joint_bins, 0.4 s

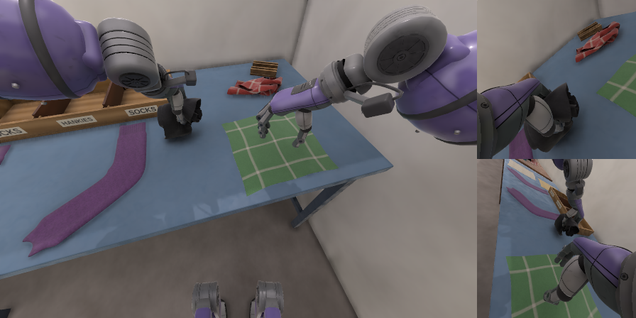R joints 102 54 -57 123 87 -72 0, 457 -98 102, 0 0 -100, 43 90 0, 62, tips 15 9 124, 21 86 125, 4 86 125, -13 86 121. L joints 146 47 -116 115 61 -67 84, 564 159 75, 0 0 -100, -99 -12 0, 21, tips 16 -32 123, 21 -67 125, 4 -69 124, -13 -67 121. Torso joints 282. Base. Head 0 54. Camera 196 0 374, 59 0 -81, 0 -100 0

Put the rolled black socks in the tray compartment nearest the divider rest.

128 128 128 128 128 128 128 164 128 128 128 128 128 128 128 128 128 128 128 128 143 133 133 113 152 127 101 50 128 132 129 128 126 129 128 128 128 128 131 128 129 128 128 128 128 128
